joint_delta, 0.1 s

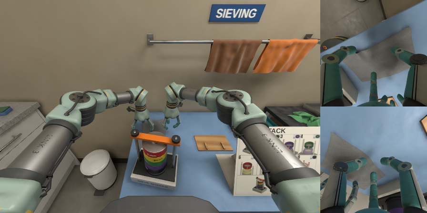R joints 93 7 -111 53 -101 89 3, 629 -59 882, 0 2 -100, -97 -26 -1, 39, tips 0 -27 147, 24 13 147, -24 14 146. L joints 92 11 -115 55 -99 85 23, 632 108 860, 1 1 -100, 99 10 1, 91, tips 0 53 147, 46 -27 147, -46 -27 147. Torso joints 352. Base. Head 0 36. Camera 116 0 1402, 81 0 -59, 0 -100 0

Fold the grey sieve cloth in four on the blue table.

R496487498479504503461499t500500500i500500500m500500500 L503503498503503500443492t500498500i496503500m504502500 B500500500 E500499
